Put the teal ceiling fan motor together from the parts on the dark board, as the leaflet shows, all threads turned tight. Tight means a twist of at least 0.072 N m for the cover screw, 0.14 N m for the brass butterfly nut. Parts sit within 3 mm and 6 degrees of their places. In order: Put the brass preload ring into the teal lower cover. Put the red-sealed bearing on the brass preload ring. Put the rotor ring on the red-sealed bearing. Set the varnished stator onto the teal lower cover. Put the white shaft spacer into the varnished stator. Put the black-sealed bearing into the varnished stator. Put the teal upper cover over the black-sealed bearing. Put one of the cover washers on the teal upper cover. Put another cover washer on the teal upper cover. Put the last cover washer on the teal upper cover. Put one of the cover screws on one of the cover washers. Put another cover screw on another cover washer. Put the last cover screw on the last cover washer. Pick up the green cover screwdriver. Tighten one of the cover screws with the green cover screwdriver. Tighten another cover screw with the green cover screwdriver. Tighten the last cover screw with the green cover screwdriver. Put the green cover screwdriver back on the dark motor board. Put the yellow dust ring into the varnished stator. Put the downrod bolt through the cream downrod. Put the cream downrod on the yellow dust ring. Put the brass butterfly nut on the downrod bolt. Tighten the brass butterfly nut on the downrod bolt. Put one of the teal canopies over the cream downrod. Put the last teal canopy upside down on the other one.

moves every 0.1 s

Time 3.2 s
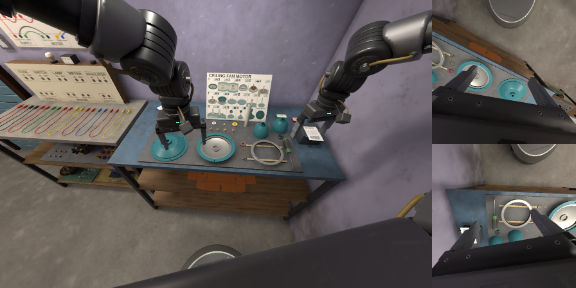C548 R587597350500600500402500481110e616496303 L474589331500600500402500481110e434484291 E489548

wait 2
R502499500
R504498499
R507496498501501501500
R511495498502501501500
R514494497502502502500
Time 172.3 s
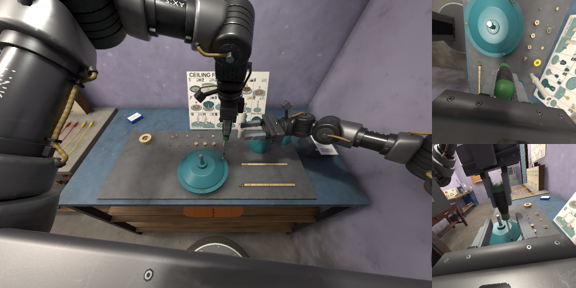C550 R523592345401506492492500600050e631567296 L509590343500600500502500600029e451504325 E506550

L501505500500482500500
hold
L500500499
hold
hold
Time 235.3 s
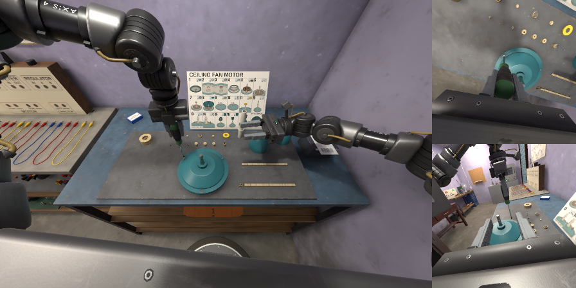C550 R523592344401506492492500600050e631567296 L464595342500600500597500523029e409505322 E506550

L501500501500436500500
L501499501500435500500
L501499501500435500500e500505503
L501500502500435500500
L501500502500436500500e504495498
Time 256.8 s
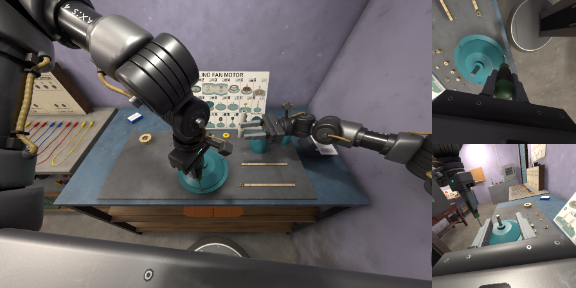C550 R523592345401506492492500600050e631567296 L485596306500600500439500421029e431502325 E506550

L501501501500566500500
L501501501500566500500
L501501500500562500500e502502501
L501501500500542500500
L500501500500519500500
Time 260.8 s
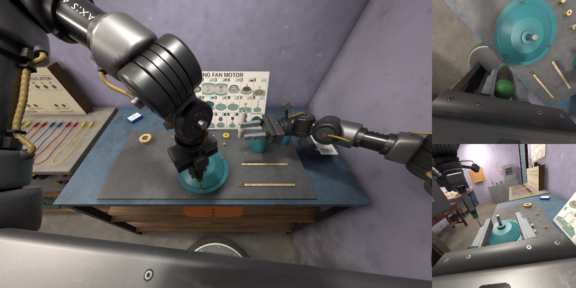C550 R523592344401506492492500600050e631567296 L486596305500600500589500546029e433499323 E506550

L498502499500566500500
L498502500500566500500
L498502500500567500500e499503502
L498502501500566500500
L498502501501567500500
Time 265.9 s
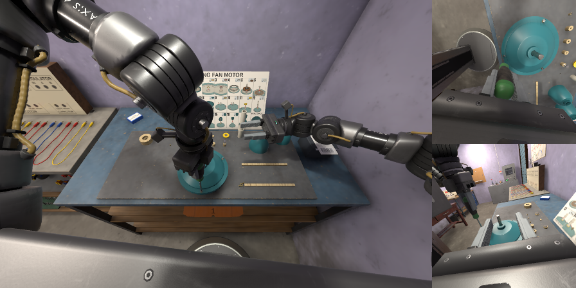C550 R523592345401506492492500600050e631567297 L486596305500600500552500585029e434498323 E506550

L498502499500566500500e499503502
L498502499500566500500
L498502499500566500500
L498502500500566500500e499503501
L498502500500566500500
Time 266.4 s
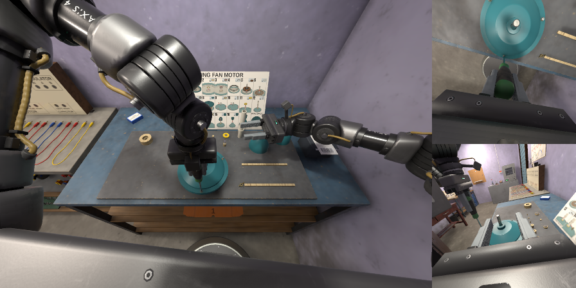C550 R523592345401506492492500600050e631567296 L485596305500600500600500494029e433500324 E506550

L498502501500566500500
L498502501501567500500
L498502501500567500500e498503502
L498502501500566500500
L499502502500566500500
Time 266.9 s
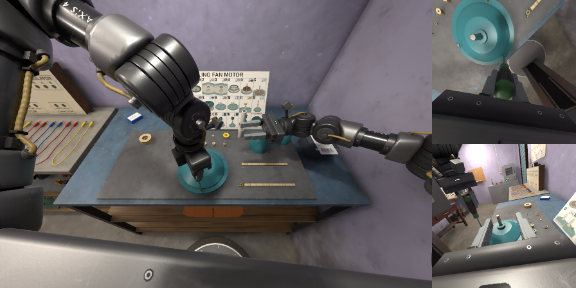C550 R523592344401506492492500600050e631567296 L485596305500600500541500409029e432501324 E506550

L499502502500566500500e499504503
L500502502500566500500
L500501502500566500500
L501501502500566500500e499503502
L501501502500566500500
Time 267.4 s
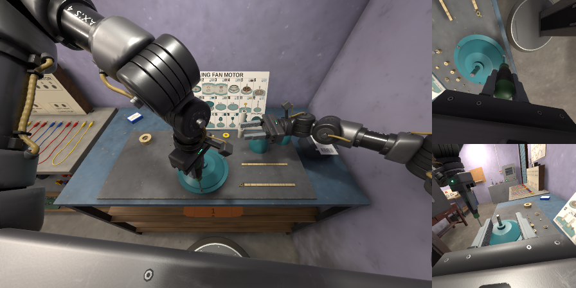C550 R523592344401506492492500600050e631567296 L485596306500600500439500421029e431502325 E506550

L501501501500566499500
L501501501500566499500e500503501
L501501501500562500500
L501501500500541500500
L501501500500519500500
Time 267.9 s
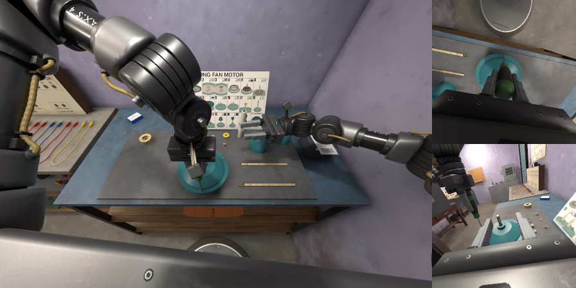C550 R523592344401506492492500600050e631567296 L485596306500600500400500507029e432503326 E506550

hold
hold
hold
L500497500500498500500
L499494500500493500500
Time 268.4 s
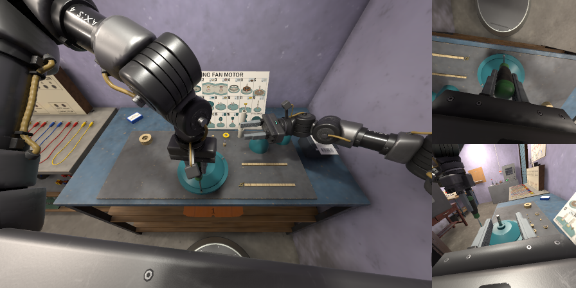C550 R523592344401506492492500600050e631567296 L485596306500600500400500509029e432503326 E506550

L499494499500473500500
L498497499500452499500e497495497
L498499499500440499500
L498500499500436500500
L499500498500435500500
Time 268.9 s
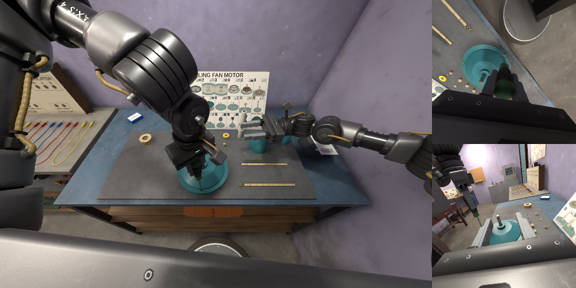C550 R523592344401506492492500600050e631567296 L485595306500600500426500432029e430502325 E506550

L499500498500435500500e501496497
L500499498500435500500
L499499498500436500500
L500500498500436500500
L500500498500436500500e502496497
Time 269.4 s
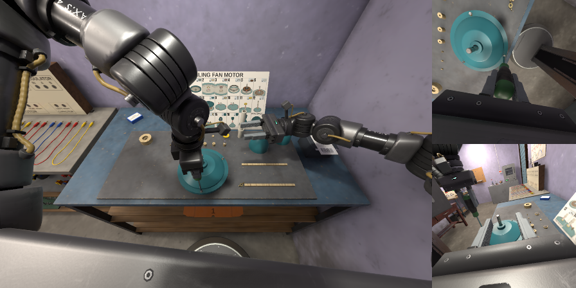C550 R523592344401506491491500600050e631567296 L484595305500600500525500403029e431501324 E506550

L501500498500436500500
L501499498500435500500
L502499499500435500500e502497498
L502500499500435500500
L502500500500435500500
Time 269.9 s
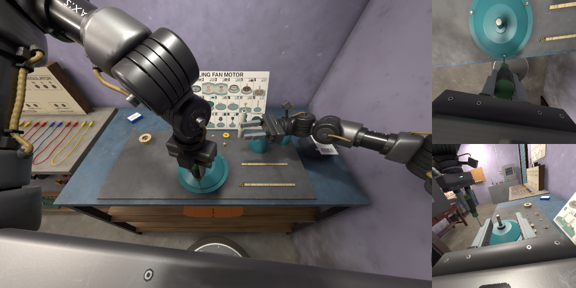C550 R523592344401506492492500600050e631567296 L485595305500600500597500476029e432499323 E506550

L502500500500436500500e502496498
L502500500500436500500
L501500501500436500500
L501500501500435500500e501498499
L501499502500435500500
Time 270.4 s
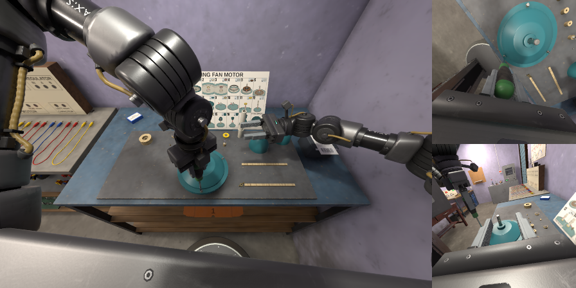C550 R523592344401506492492500600050e631567296 L486595305500600500568500574029e433498322 E506550

L501500501500435500500
L501502501500440500500e501499499
L500505501500459500500
L500506501500485500500
L500504499500520500500
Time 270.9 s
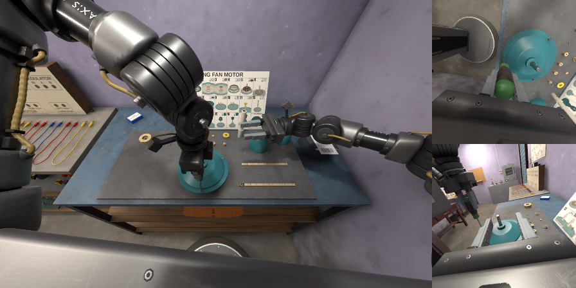C550 R523592344401506492492500600050e631567296 L486596306500600500509500600029e433498322 E506550

L499502498500547500500
L499502498500563500500e500502502
L498501498500567500500
L498501499500567500500
L498501499500567500500
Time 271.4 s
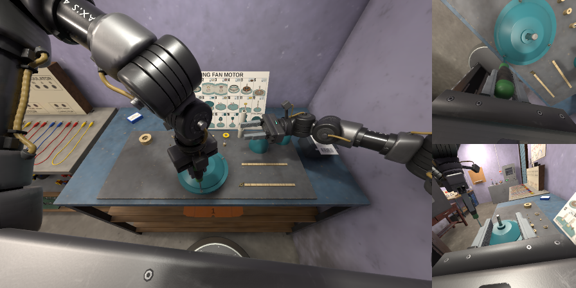C550 R523592345401506492492500600050e631567296 L486596305500600500589500545029e433499323 E506550

L498501499500567500500e499503502
L498501499500568500500
L498501500500567500500
L498501500500567500500e498503501
L498501501500567500500
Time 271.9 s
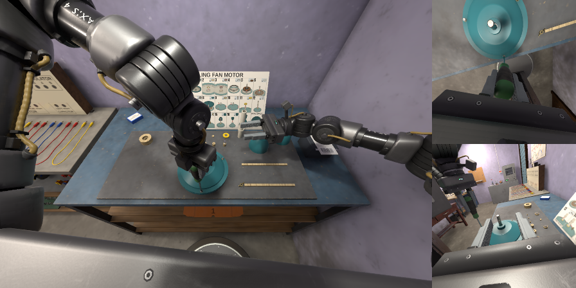C550 R523592344401506492492500600050e631567296 L485596305500600500581500441029e432501324 E506550

L498501501500568500500
L499501501500568500500e499503502
L499501501500565500500
L499501501500544500500
L499501500500521500500
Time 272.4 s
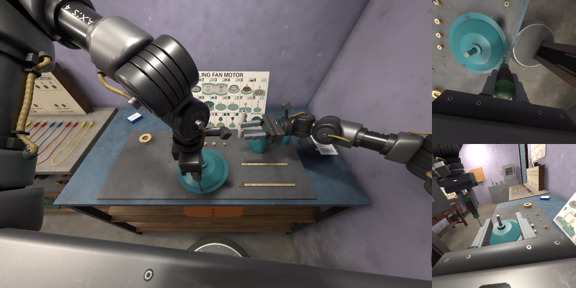C550 R523592344401506492492500600050e631567296 L484596305500600500504500400029e431502325 E506550

L500501500
hold
hold
L500501500500497500500
L500500499500493500500
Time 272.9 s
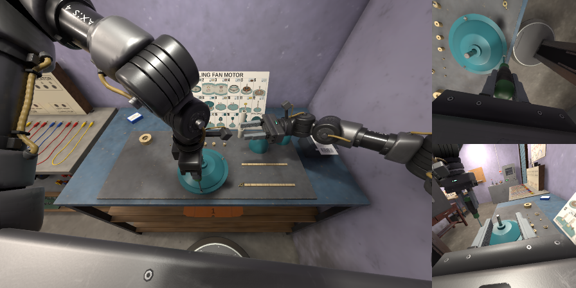C550 R523592344401506492492500600050e631567296 L484596305500600500504500400029e431502325 E506550

L500500500500493500500
hold
L500497500
L499495499
L499495499
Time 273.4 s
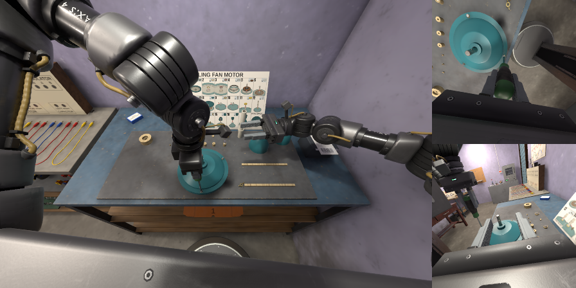C550 R523592344401506491492500600050e631567296 L484595305500600500509500400029e431501324 E506550

hold
L500499500500499500500
hold
hold
L501489501500499500500
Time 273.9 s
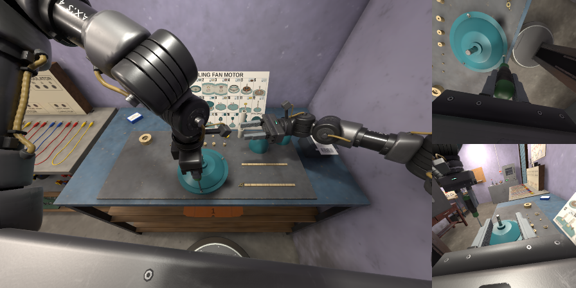C550 R523592344401506492492500600050e631567296 L484595305500600500510500401029e431501324 E506550

L502478504500496500500
L508474515500482500500
L515478527500466500500e501489492
L521486538500453500500
L524493544501447500500
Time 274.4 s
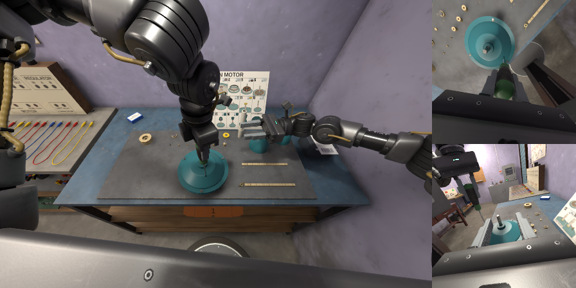C550 R523592344401506492492500600050e631567296 L491585316500600499554500416029e430496321 E506550

L525498546501445500500
L525499546501445500500
L523499543501447500500e525502501
L522499539501450500500e526499498
L518498532501460500500e522500499
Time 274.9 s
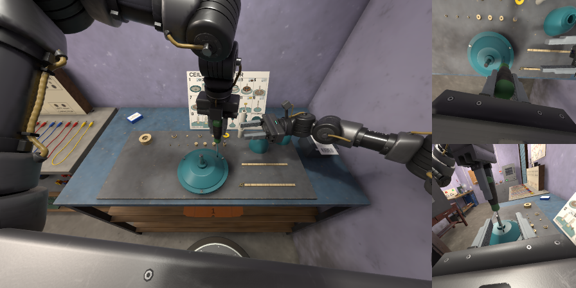C550 R523592344401506492492500600050e631567296 L502584337500600500599500489029e442499323 E506550

L513499524501471500500
L507499514501484500500
hold
hold
hold
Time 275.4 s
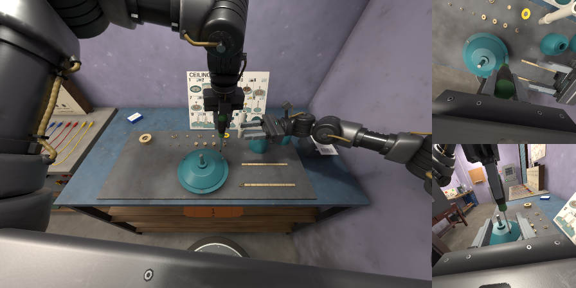C550 R523592344401506492492500600050e631567296 L504584342500600500600500509029e447500323 E506550

hold
L500500500
hold
R495500499
R486500498
R475501497
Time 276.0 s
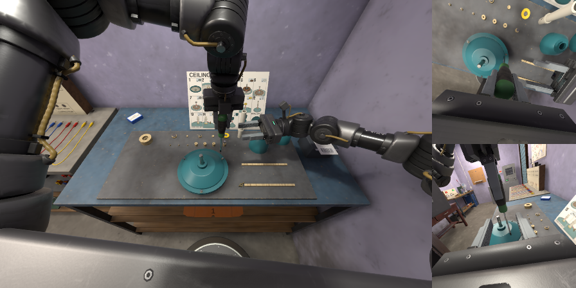C550 R520592344401506491491500600050e630567297 L504584342500600501600500508029e446500323 E506550

R468501497
R467501497
R470501497
R474502497
R476502497e486501511
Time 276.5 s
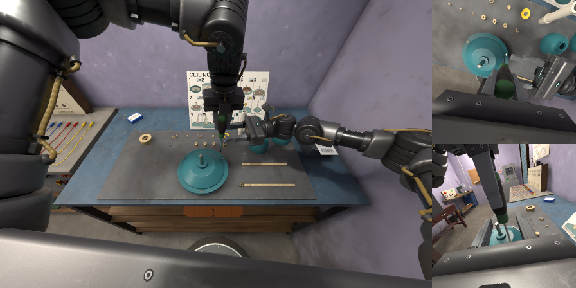C550 R505593343401506491491500600050e622570303 L504584342500600500600500508029e446500323 E506550

R482501498
R490500499
hold
hold
hold
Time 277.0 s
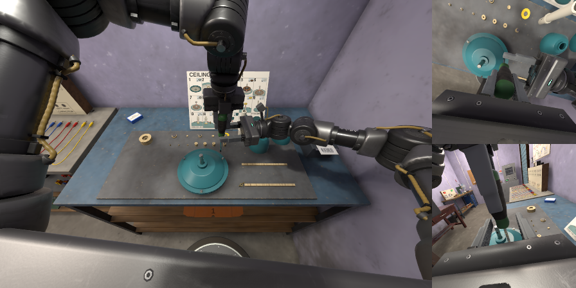C550 R502593343401506492492500600050e619570306 L504584342500600500600500508029e446500323 E506550

hold
R499500500500500500460
R499500500500500500460
R500500499500500500460
R500499499500500500460
R500500500500500500469
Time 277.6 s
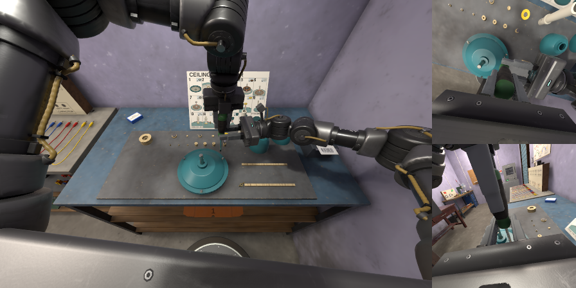C550 R502593342401506491491500600027e619570305 L504584342500600501600500508029e446500323 E506550

hold
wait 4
L500500498499500499521
hold
hold
R500499500
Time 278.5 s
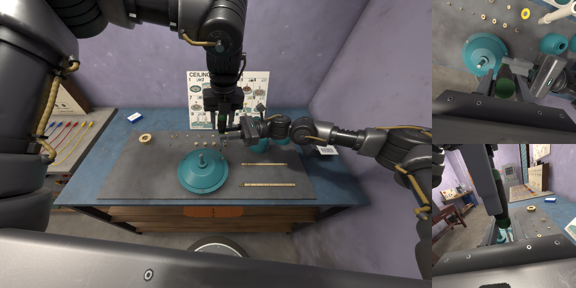C550 R502593342401506491491500600026e619570306 L504584342500600501600500509044e446500323 E506550

hold
hold
L499499505
L498499514
L494500524
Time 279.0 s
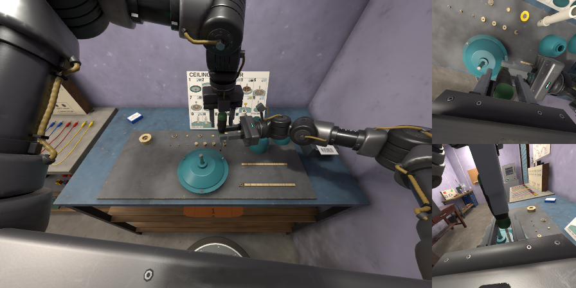C550 R502593342401506491491500600026e619570306 L504584345501600500600499509050e446501323 E506550

L487500532
L481500531
L478499524
L482500513
L490499505
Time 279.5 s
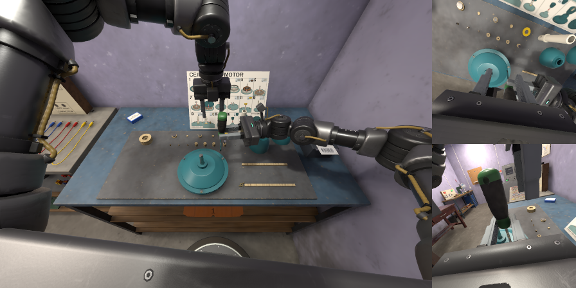C550 R502593342401506491491500600026e619570305 L496584356501600500600499509050e443502324 E506550

hold
hold
L500500500
R501501500499501499500 L498501499500499500500
R509505500494506493500 L488502496500494500500
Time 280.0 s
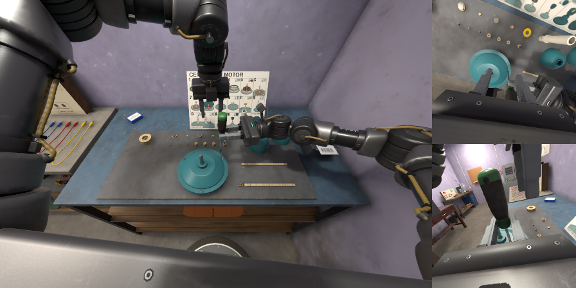C550 R502593342401506492492501600026e619570305 L495584356500600500600499509050e442502324 E506550

R519511500487511486500 L477503492500489500500
R531517499479517477500 L461506487500482500500e460496498
R538521497474520471500 L451508483500476500500e451493494
R544523496471523468500 L443509481500473500500e444496492
R545524495470523467500 L442508480500472500500
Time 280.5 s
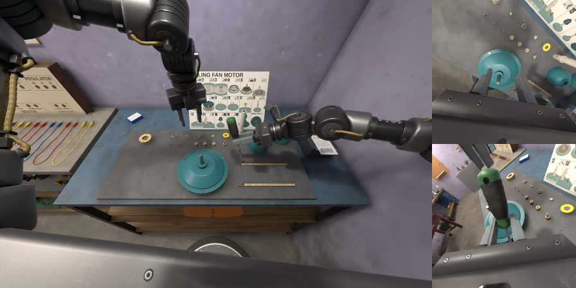C550 R516602342410542510525531592026e630556299 L477587350500600501592499539050e423501323 E506550

R547524494470524467500 L441509481500472500500
R549524494470524467500 L442509482499472500500
R555526492471525467500e486458508 L442510482499472500500
R560527490472526467500e482463510 L442510481499472500500
R565527489477526469500e486472507 L442509481500472501500
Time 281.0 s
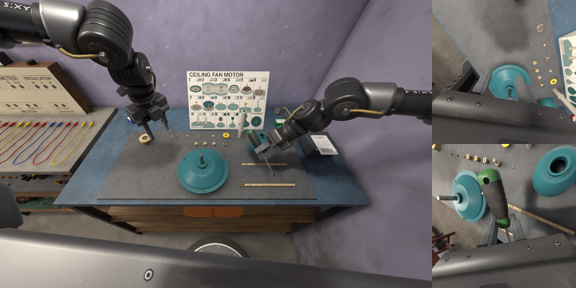C550 R542614338450586507576540551026e627536300 L449592341501600500564499577050e394506317 E506550

R567526489482525473500e492484503 L443509481500473501500
R568526490488523477500e500492498 L444509481500473501500e452511470
R567527490493521480500 L446509482499474500500e457506466
R567526490496520481500 L454507485500478500500e465504468
R563527491497518483500 L466505488500483500500
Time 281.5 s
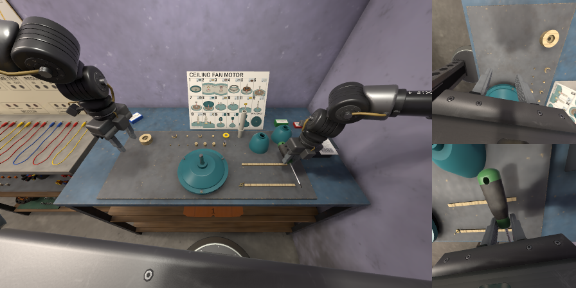C550 R578628333490600501599509507026e628533299 L421596332501600501523499597050e372510302 E506550

R547533493498513487500 L482503493
R528539496498508492500 L493501498499496501500
R512534499
R504523500500501499500
R500510499
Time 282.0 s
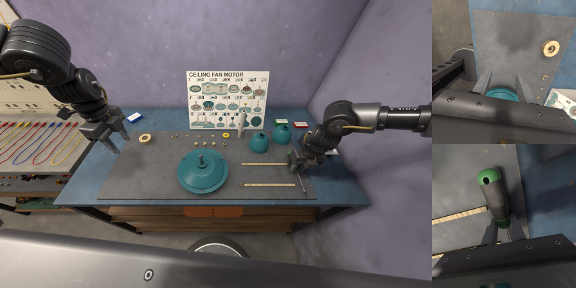C550 R588641331500600500600500496026e629541299 L418597331500600500517500599050e368512298 E506550

hold
hold
hold
R500500501
hold
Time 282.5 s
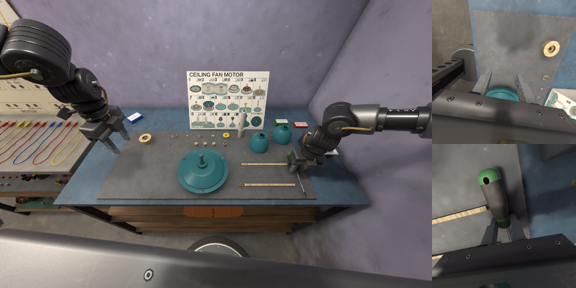C550 R588642331500600500600500497026e629541299 L418597331500600500517500599050e368512299 E506550

R500499500500500500519
hold
hold
hold
hold
hold
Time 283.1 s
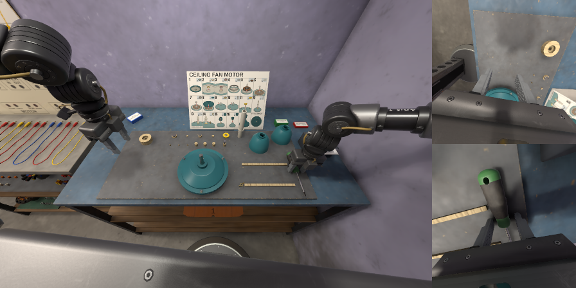C550 R588642331500600500600500497045e629541299 L418597331500600500517500599050e369512299 E506550

R499487500
R499474500
R500465500e501475494
R500467499
R500478499
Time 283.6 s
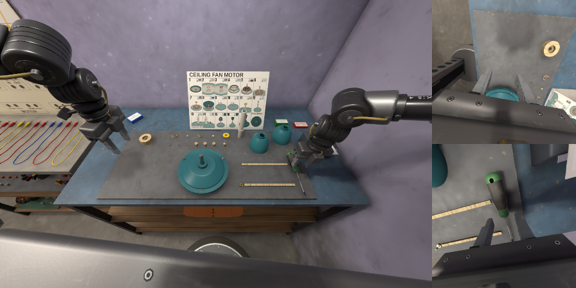C550 R588630331500600500600500497045e630534297 L418597331500600500517500599050e369512299 E506550

hold
hold
hold
hold
B500500501
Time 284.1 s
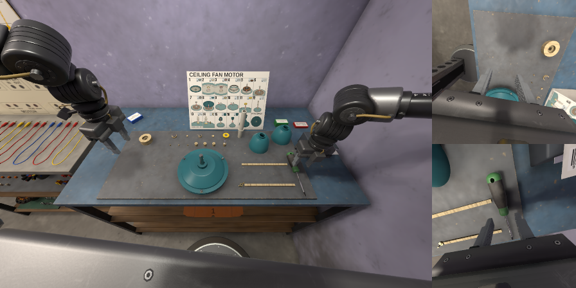C550 R588629331500600500600500497045e630532297 L418597331500600500517500599050e369512299 E506550

B500500511
B500500527
R499499501 L499500499 B500500539
L497501499 B500500537
B500500523
